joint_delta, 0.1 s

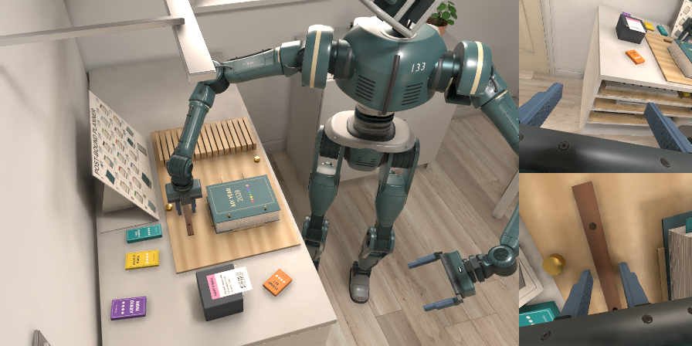R joints 6 73 -35 75 79 -59 -31, 327 -573 21, 0 -1 -100, -42 91 -1, 36. L joints 51 45 -72 72 136 -45 97, 547 146 149, 24 -85 -46, -95 -30 7, 110. Torso joints 491. Base. Camera 1231 -171 1199, -69 -12 -72, -19 98 2

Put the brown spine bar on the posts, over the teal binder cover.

R503495499494498498497464 L501499499499499500501500 B500500500
